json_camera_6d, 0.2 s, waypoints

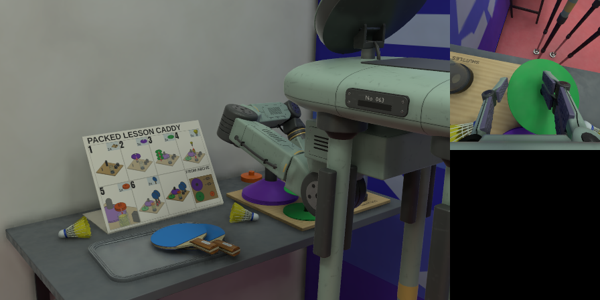R 295 97 1695, 36 89 -28, -71 7 -71, 64. Base. Camera 643, 0 -97 -26
{"arm": {"position": [0.295, 0.097, 1.695], "rotation": [0.608, -0.453, -0.652, -0.706, 0.067, -0.705], "gripper": 0.064}, "base": [0.000, 0.000, 0.000]}

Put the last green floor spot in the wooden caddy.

{"arm": {"position": [0.295, 0.101, 1.697], "rotation": [0.609, -0.451, -0.652, -0.709, 0.059, -0.703], "gripper": 0.062}, "base": [0.000, 0.000, -0.001]}
